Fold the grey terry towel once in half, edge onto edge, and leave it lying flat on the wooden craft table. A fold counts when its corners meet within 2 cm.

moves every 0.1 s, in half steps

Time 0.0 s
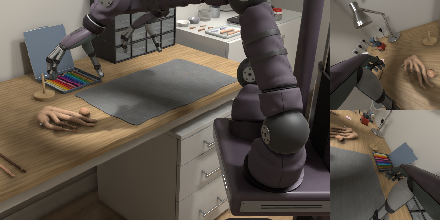C525 R481641690500600500400500498114t515476637i521609641m504609641r487610636l472611618e570551638 L439620568500600500600500502114t515524637i521391641m504391641r487390636l472389618e555557547

R501498498t500501500i500499500m500499500r500499500l500499500 L503498499t500499500i500501500m500501500r500501500l500501500
R516498500500504500500t500511502i500488500m500488500r500488500l501490503 L511498506500504500500t500489502i500512500m500512500r500512500l501510503
R537498499500508500500t500512502l501489502 L522500514500508500500l501511502
R572498502500516500500t500517501i500489500m500488500r500488500l500485501 L541504529500516500500t500483501i500511500m500512500r500512500l500515501
R600496504500522500500t500514500i500488500m500488500r500488500l500488500 L559510543500522500500t500486500i500512500m500512500r500512500l500512500
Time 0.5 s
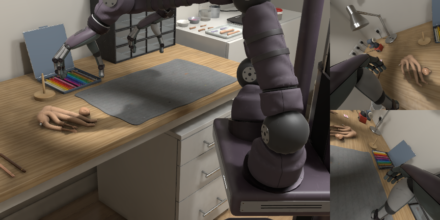C525 R489641690500600500400500505089t515492640i521596641m504596641r488596636l473595621e574550636 L443620572500600500600500495089t515508640i521404641m504404641r487404636l473405621e557556547

R620498506500528500500t500512500i500488500m500488500r500488500l500488500 L568518555500528500500t500488500i500512500m500512500r500512500l500512500
R629500506500530500500t500512500i500488500m500488500r500488500l500488500 L572526557500530500500t500488500i500512500m500512500r500512500l500512500
R629502506500530500500t500511500i500488500m500488500r500488500l500488500 L570534556502530501500t500489500i500512500m500512500r500512500l500512500
R629502506500530500500t500510500i500488500m500488500r500488500l500490500 L567542552502530501500t500490500i500512500m500512500r500512500l500510500
R629504506500530500500t500502500i500497499m500499499r500495500l500498500 L565548549500530500500t500501500i500501500m500500499r500505500l500502500
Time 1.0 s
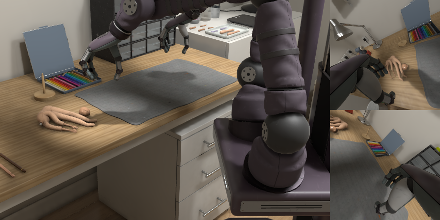C525 R517642692499600500404499527051t515510640i521576641m504576641r488576636l473577621e593548625 L458628584500600500596500473052t515491639i521424641m504424641r488424636l473423621e566553543

R629508506501530498500t501521497i499489497m500495498r500497500l500499500 L563554548500530500500t501488499i500507498m500502499r500504500l500501500
R629512506501530498500t500498500i500496500m500496500r500497500l500498500 L558558545500530500500t500501500i500504500m500504500r500503500l500502500
R627516505501530498500t500497500i500497501m500496501 L556564544501530498500t500499500m500504501
R625522504500530500500t499494501i500500501m500500501 L551568541501530498500t499502501m500504501
R622530505500530500500t501523496i500487497m500495498e522502455 L548572537501530498500t501483498i500509498m500504499
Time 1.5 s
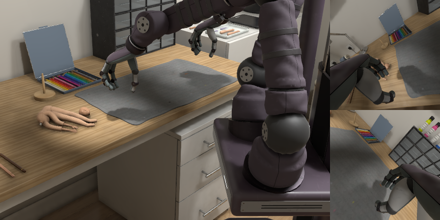C525 R545646693499600500413499549044t515513639i521570640m504573640r488573636l473575621e605548611 L471642594500600499587499451046t515489640i521428641m504427641r488427636l473425621e568551541

R620540506500530500500t500499500i500499500m500499500 L544576533502530501500t503463491i499520494m500510497
R615552506499530497500t500495501i500504501 L538580530502530501500t500495499i500503499m500502499
R597558505499528497500 L532576524502528501500t499516502i500491502m500497501
R576560502501524498500 L524566518500524500500
R552552501501518498500t500499500 L517552511501518498500
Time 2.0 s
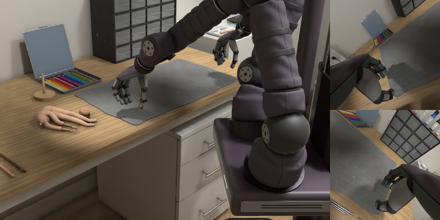C525 R567658694499600500425500567044t515513640i521572641m504572640r488573636l473575621e608549607 L479658600500600499575500433043t515486639i521429640m504428640r488427636l473425621e562552541

R534544500501512498500 L511538508501514498500
R518528501500508500500 L507524504
R509514500 L504512500502504501500
L501502498
R501498498
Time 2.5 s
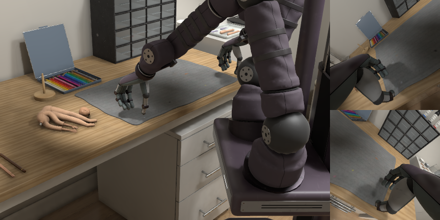C525 R571663694499600500429500570044t515512640i521572641m504572640r488573636l473575621e608550610 L480663601500600500571500430045t515488639i521429640m504428640r488427636l473425621e558553541

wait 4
R499496497 L499498497
hold
hold
R501498498
hold
hold
R501502498 L501504498
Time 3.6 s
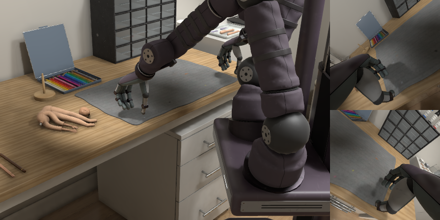C525 R571663694499600500429500570044t515512640i521572641m504572640r488573636l473575621e608549610 L480662601500600500571500430045t515488639i521429640m504428640r488427636l473425621e557553540

R502522501 L501522498
R502540501501500498500 L501542498
R502546501 L501548498498500499500
R500538500 L501542498
hold
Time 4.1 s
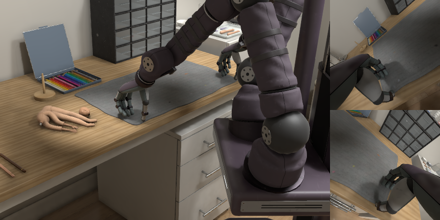C525 R571670695500600500429500570044t515512640i521572641m504572640r488573636l473575621e609551616 L480670601500600499571500430045t515488639i521429640m504428640r488427636l473425621e555555544

R501508498
R501502498 L501502498
L501504498
R501502498i501501500 Li501499501
Rt500501500i501500500r500495500l500495500 Lt500498500r500505500l500505500
R498502499t500507499i500497500m500498500r500494500l500494500 L498502499t500491499i500502500m500501500r500506500l500506500
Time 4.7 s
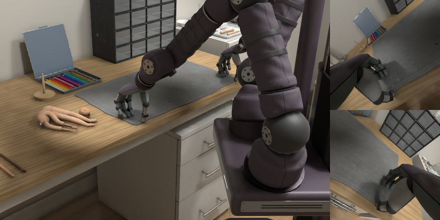C525 R571671695500600501429500570044t515512640i521572640m504572640r488573636l473575621e610551617 L479671601500600500571500430044t515488639i521429640m504429640r488427636l473425621e554556544

R495502502t500513498i499494499m500497499 L496504503t501486499i500505499m500503500
R494502503t501516497i499491498m500496499 L495504504t501484497i500507498m500504499
R494502503t501513498i500492498m500495499r500497500l500497500 L496502503t501487498i500507499m500504500r500503500l500502500
R495500502t500509499i500493499m500495500r500496500l500496500 L496502503t500491498i500507499m500504500r500504500l500504500
R495500502t500506499i500494499m500495500r500495500l500495500 L495502502t500494499m500504500r500504500l500505500
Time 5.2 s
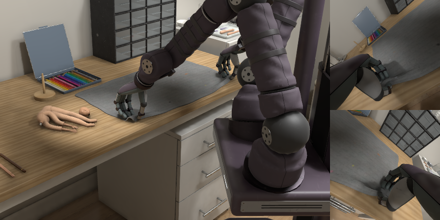C525 R570671696500600501429500570018t516530637i521562638m504566639r488565636l473567621e609551619 L479671603500600500571500430018t516469637i521437639m504434639r488435636l473432621e553556545

R495500504t500505499i500494500m500495500r500495500l500495500 L495502502t500495500i500506500m500505500r500505500l500505500
R495500504t500505499i500495500m500496500r500495500l500495500 L495502502t500496500m500504500r500504500l500504500
R495502504t500504500i500496500m500496500r500496500l500496500 L495504502t500496500i500505500m500504501r500504500l500504500
R495502504t500504500i500496500m500497501r500496500l500496500 L495504502t500496499i499505499m500504500r500504500l500505500
R495502504t500504499i500496499m500497500r500497500l500497500 L495504502t500496499m500503500r500504500
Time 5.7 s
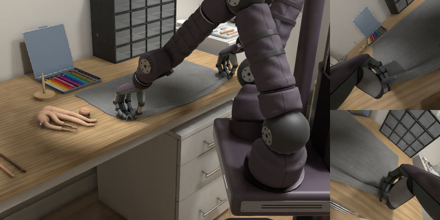C525 R569671697500600500429500570006t516535637i521555638m504559639r488558636l473560621e608551620 L477671604500600500571500430005t517463637i521445638m504442639r488442636l473440621e552557546

R494502503t500505499i500496499m500497500r500497500l500497500 L496504503t500495499i500504499m500503500r500504500l500504500
R494502503t500506499i500496499m500497500r500497500l500497500 L495504504
R494502503 L494504503t500494499i500504500m500502501r500502500
R494502503t500506499i499495499r500498500l500498500 L494504503r500502500l500501500
R494502503t500507498m500498500r500498500l500498500 L494504503t500493498i499505499m500501500l500502500
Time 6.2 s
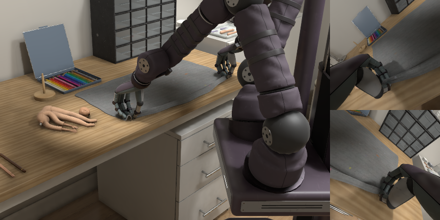C525 R568671698500600500429500570003t516536637i521554639m504555639r488553636l473556621e607551622 L476671605500600500571500430002t517463637i521446639m504446639r488446636l473444621e552558547

R493502505 L494504503t500492498i500505499m500502500r500502500
Ri500495499m500498500 L495504504r500502500l500502500
R496502503i500494499 L496504503i500505499
Rr500499500 Lt500490497i499506498l500501500
Rt500508498m500498499l500499500 Lr500501500l500501500
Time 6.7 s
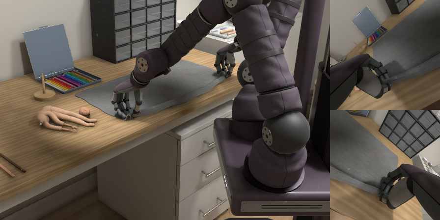C525 R567671699500600500429500570003t516535637i521553639m504554639r488551636l473554621e606551622 L475671606500600500571500430002t517464638i520447639m504447639r488449636l473447621e551558547

Rt500509498r500499500 Lm500502500
Ri500494498
R498500499m500498500r500499500l500499500 L499502497
R497488501m500497500 L498488499502500501500
R494470503501500503500t500510497 L496470503504500502500
R488442509504500505500i499493498m500497499r500499500l500499500 L490444510506500506500r500501500l500501500
R480422516507500508500t500510497 L482424517506500506500i500507498
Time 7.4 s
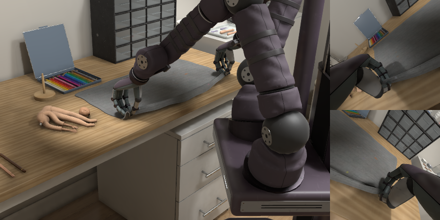C525 R565667700499600501429499570002t516536638i521553640m504553640r488550636l473552621e606550619 L474667607499600501571502430001t516464638i520447639m504447639r488450636l473447621e552557545

R472416523507500508500m500497499r500499500l500499500 L472416526507500508500t500490497m500502499
R462420532507500508500t500511497i499492497r500499500l500499500 L464420533507498508500
R456428540507500508500 L459430542507500508500t500489497
R451438544508500507500m500497499r500499500l500499500 L455440546508500507500i499508497m500503499l500501500
R451454544508500507500i499491497m500496499r500499500 L453454545508500507500r500501500
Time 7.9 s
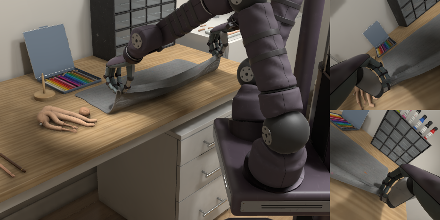C525 R557650708493600507429490570002t516536638i521553640m504553640r488548636l473551621e604549615 L466650615493600507571510430001t517463638i521446640m504447639r488451636l473448621e553556545

R454468539506500506500t500511497 L457468538506500506500
R471482525r500499500l500499500 L473482524t500489496
Rt500512496i499491496m500496498
Rt500513496i499490496r500499500l500499500
Rl500499500
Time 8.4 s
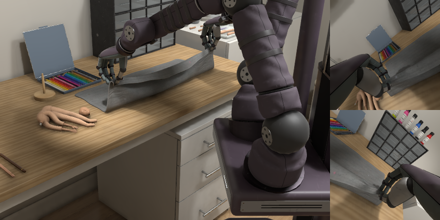C525 R551646714491599509429487569001t516536639i521553641m504552640r488547636l473550621e602548618 L460646621491599509571513431001t517463638i521446640m504448640r488452636l473449621e550558547

Rm501495498
hold
Rr500499500
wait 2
R491494509501498503500 L491496509503500504500
R476490523504498505500 L473492524504498505500
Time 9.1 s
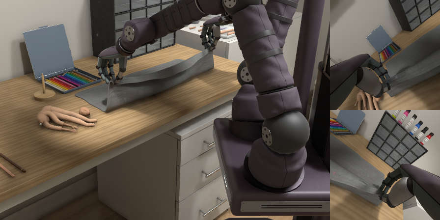C525 R550645715490599510429486569001t516536639i521553641m504552641r488546636l473549621e602548619 L460646622490599510571514431001t517463638i521446640m504448640r488452636l473449621e550558547

R454494543507498508500 L453494545507498508500
R435500561509500509500 L435500561509500509500
R431512565509500509500 L432512563509500509500
R436522559508500507500 L437522557508500507500
R448528549508500507500 L447530548508500507500
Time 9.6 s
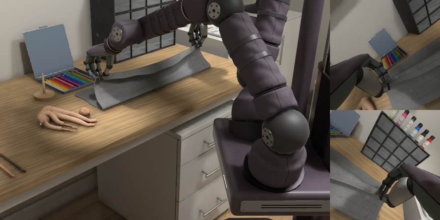C525 R536648728484598515430479568001t516536639i521553641m504552641r488546636l473549621e597551632 L446648635484598515570522432001t517463638i521446640m504447640r488452636l473449621e542568555

R458534541506500506500 L455534541508500507500
R462538536506500506500 L461540534
R466544534504500505500 L465544531504500505500
R468548530 L466550529
R471556528i499489496 L469556529
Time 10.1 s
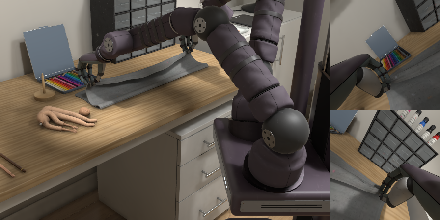C525 R529656736481597518430474567001t516537639i521553641m504552641r488546636l473549621e595557646 L438657643482597518569526433001t517463638i521446640m504447640r488452636l473449621e534580562

R473560524 L472560523
R479554518l500499500 L479552518
R487540511 L487540511
R495522504 L494520506
R500508500
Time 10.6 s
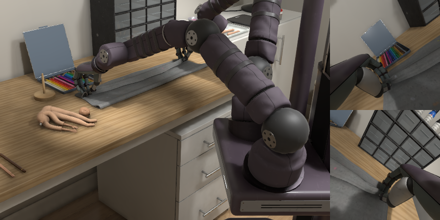C525 R524668740481597518430474567001t516536639i521553641m504552641r488546636l473548621e593563656 L433668647482597518569526433001t517463638i521446640m504447640r488452636l473449621e529590566

L501498498
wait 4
R504496497 L503496499
hold
hold
hold
R503498499t500512496i499490496l500501500 L504498497t500490497
R502498501t500506498i500494497m500498498r500504500l499504500 L503498499t499496498i500505498m500500499r500497500l500497500
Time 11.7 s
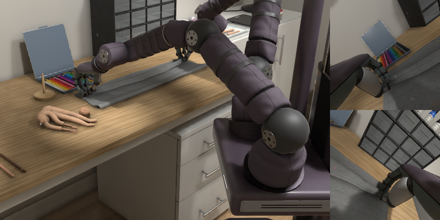C525 R524668740481597518430474567001t516536639i521553641m504552641r488546636l473548621e593563656 L433668647481597518569526433001t517463638i521446640m504447640r488452636l473449621e529590566

R493496508502502501500t499490500i500507499m500509499r500511500l500511500 L494496506t499511501i500494500m500491501r500488500l500488500
R484496516t499483501i500512499m500513500r500517500l500515500 L484496516t498518501i500489500m500487500r500489499l500483500
R473494524t499481501i500513500m500513500r500512500 L476496523t499519502i500487501m500489501r500487500
R470494527t500489501m500506501r500510500l500510500 L472498526t500511501i500493501r500492500
R469492529t500497500i500502500l500506500 L469494529t500503500i500498500
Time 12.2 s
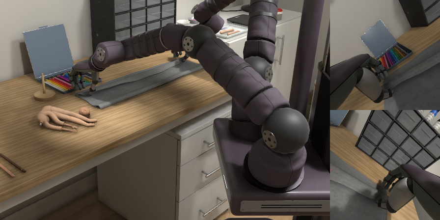C525 R520667745481596518431474567033t515518640i521566640m504566640r488563636l473565621e589564659 L429667651481597518569526433033t515482640i521434641m504435640r488436636l473432621e527596568

R471490528 L470490527
R475482525 L473482524
R482472517500500500500t500495500i500505500m500505499r500505500l500506500 L482470517t500505500i500495500m500495500r500494500l500494500
R494452506t500494500i500506500m500506499r500507500l500507500 L494452503t500507500i500494500m500493500r500493500l500493500
R510432494t500495500m500505500r500505500l500505500 L506434489t500505500m500495500r500495500l500495500
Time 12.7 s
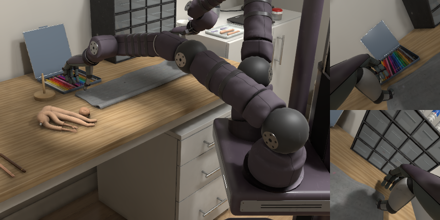C525 R515663750481597518431474567040t515515640i521570640m504570640r488570636l473573621e583564659 L424663656482597518570526433040t515485639i521430641m504430641r488429636l473427621e522606569

R531418485t500492500i500507500m500507500r500507500l500507500e495460447 L517418473t500508500i500493500m500493500r500493500l500493500
R548414478t500496500i500504500m500504500r500503500l500503500e489456437 L526414457t500504500i500496500m500496500r500496500l500497500
R562420474500500500500t500493500i500507500m500507500r500507500l500507500e474456431 L530420441t500507500i500493500m500493500r500493500l500493500
R570430472 L531430430
R568448475 L528446431
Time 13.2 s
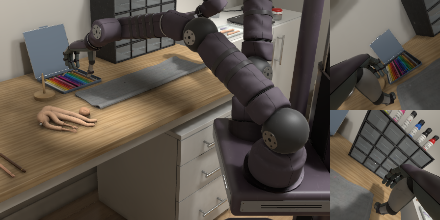C525 R524647746482597519431474568055t515507640i521577640m504577640r487578636l473581621e578554645 L428647648481596519569527433056t515493639i521422641m504422641r488422636l473419621e528586562

R556462480 L522462442
R535478485 L515480465
hold
L503498495
hold
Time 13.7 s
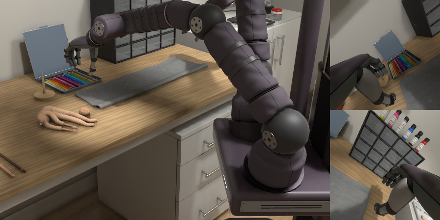C525 R532641743481597518431474567059t515505640i521579640m504579640r487580636l473583621e569552639 L431641639481596518569526433060t515495639i521421641m504420641r487420636l473417621e531577557

L502496496
hold
hold
hold
hold
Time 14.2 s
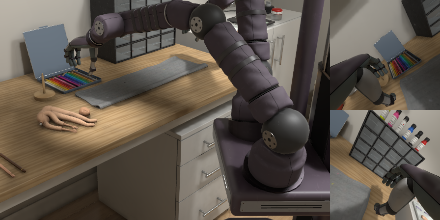C525 R532641743481597518431474568059t515505640i521579640m504579640r487580636l473583621e569552639 L431641639481597518569526433060t515495639i521421641m504420641r487420636l473417621e531577556

hold
hold
hold
hold
hold
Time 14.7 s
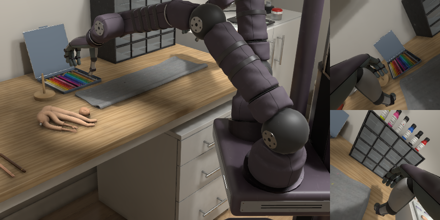C525 R532641743481597518431474568059t515505640i521579640m504579640r487580636l473583621e569552639 L431641639481597518569526433060t515495639i521421641m504420641r487420636l473417621e531577556

done
